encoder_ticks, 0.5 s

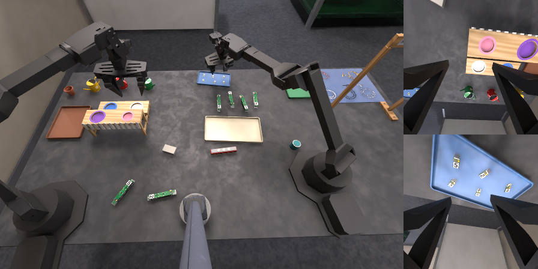R joints 29 50 45 -7 67 16, 623 -185 56, 33 5 -94, -24 97 -3, 59. L joints 43 16 74 0 92 40, 378 175 199, -1 2 -100, 6 100 2, 66. Camera -93 -9 653, 51 -7 -86, -13 -99 0
2376,2617,2561,1970,2807,2231,59,2538,2227,2887,2043,3092,2500,66

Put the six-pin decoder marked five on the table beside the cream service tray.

2360,2646,2522,1992,2936,2413,26,2538,2227,2887,2043,3092,2500,66
